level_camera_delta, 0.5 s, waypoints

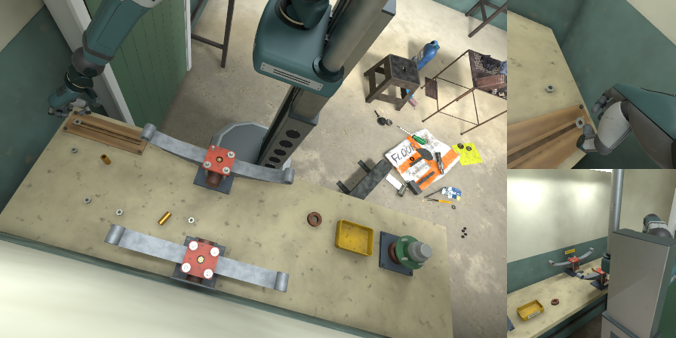R -427 817 474, 1 100 0, -95 1 -30, 16, tips 18 25 107, 17 69 108, 6 43 74. Base. Camera 866, 19 91 37, 98 -21 0

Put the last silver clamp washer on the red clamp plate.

R491509504500500501501t500500500i500500500m500500499 B500500500
